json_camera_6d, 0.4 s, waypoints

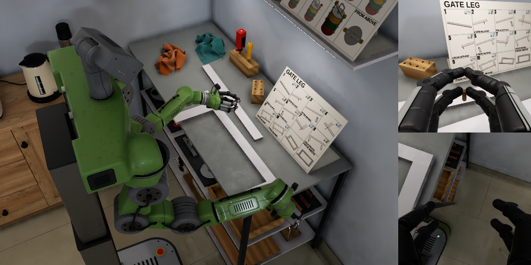R 313 299 1506, 25 43 87, 74 49 -46, 90, tips 18 -53 146, 18 53 147, -18 52 147, -18 -53 147. L 175 -141 1926, 94 10 33, 17 72 -67, 0, tips 19 5 146, 18 -7 146, -18 -9 147, -18 9 147. Base. Camera 1463, -1 -68 -73
{"right": {"position": [0.313, 0.299, 1.506], "rotation": [0.621, -0.760, 0.192, 0.742, 0.491, -0.456], "gripper": 0.090, "thumb": [0.018, -0.053, 0.146], "index": [0.018, 0.053, 0.147], "middle": [-0.018, 0.052, 0.147], "ring": [-0.018, -0.053, 0.147]}, "left": {"position": [0.175, -0.141, 1.926], "rotation": [0.307, -0.687, -0.659, 0.166, 0.721, -0.673], "gripper": 0.000, "thumb": [0.019, 0.005, 0.146], "index": [0.018, -0.007, 0.146], "middle": [-0.018, -0.009, 0.147], "ring": [-0.018, 0.009, 0.147]}, "base": [0.000, 0.000, 0.000]}

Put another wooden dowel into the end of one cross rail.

{"right": {"position": [0.313, 0.299, 1.506], "rotation": [0.621, -0.760, 0.194, 0.742, 0.489, -0.458], "gripper": 0.090, "thumb": [0.018, -0.053, 0.146], "index": [0.018, 0.053, 0.147], "middle": [-0.018, 0.052, 0.147], "ring": [-0.018, -0.053, 0.147]}, "left": {"position": [0.174, -0.141, 1.926], "rotation": [0.306, -0.688, -0.658, 0.166, 0.719, -0.675], "gripper": 0.000, "thumb": [0.019, 0.000, 0.144], "index": [0.018, 0.000, 0.144], "middle": [-0.018, 0.001, 0.142], "ring": [-0.018, -0.001, 0.143]}, "base": [-0.007, -0.061, 0.051]}
